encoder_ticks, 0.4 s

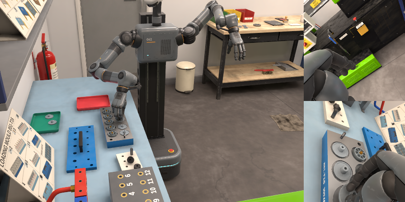R joints 23 50 -28 107 22 -86 67, 605 -322 73, -2 -1 -100, 86 -51 -1, 6, tips 16 35 123, 24 56 124, 6 60 124, -14 43 57. L joints 62 142 -51 138 112 -49 28, 424 405 330, -1 0 -100, -100 -7 1, 96, tips 17 13 122, 29 -106 123, 6 -107 125, -18 -107 121. Torso joints 641. Base. Camera 2062 -456 928, -87 18 -46, 20 98 1
2312,2620,1728,3261,2298,1073,2811,6,16,35,123,24,56,124,6,60,124,-14,43,57,2749,3665,1470,3615,3321,1485,2365,96,17,13,122,29,-106,123,6,-107,125,-18,-107,121,641,0,0,2048

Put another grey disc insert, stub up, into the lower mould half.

2302,2617,1732,3262,2303,1080,2813,0,16,42,121,24,53,124,6,56,122,-13,42,56,2749,3664,1469,3615,3321,1485,2365,96,17,13,122,29,-106,123,6,-107,125,-18,-107,121,641,0,0,2048
